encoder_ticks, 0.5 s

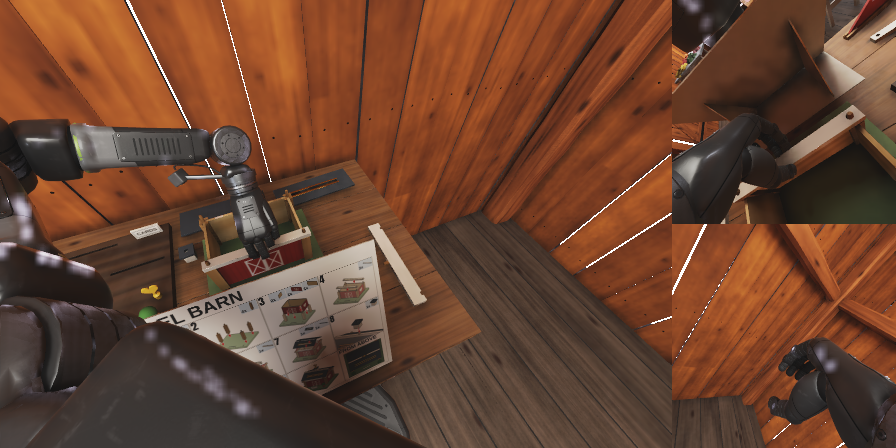R joints 76 93 -36 122 -93 61 -155, 408 -370 1291, 49 9 -86, 85 15 50, 40, tips 15 20 124, 21 74 125, 4 74 125, -12 75 122, -27 77 109. L joints 103 72 -121 111 120 -78 -107, 294 317 936, 6 5 -100, 71 70 8, 17, tips 15 -32 126, 22 -64 124, 3 -64 123, -10 -40 66, -22 -39 60. Torso joints 340. Base. Head 22 51. Camera 66 28 1425, 57 24 -79, 38 -93 0
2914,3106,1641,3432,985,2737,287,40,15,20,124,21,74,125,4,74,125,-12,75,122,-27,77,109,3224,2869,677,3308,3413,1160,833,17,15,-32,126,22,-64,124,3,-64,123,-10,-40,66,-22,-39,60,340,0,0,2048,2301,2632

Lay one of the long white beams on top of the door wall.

2914,3106,1641,3432,985,2738,287,40,15,20,124,21,73,125,4,75,125,-12,75,122,-27,77,109,3226,2870,678,3308,3414,1157,835,21,15,-29,125,22,-67,124,3,-67,123,-10,-40,67,-22,-39,60,340,0,0,2048,2300,2630
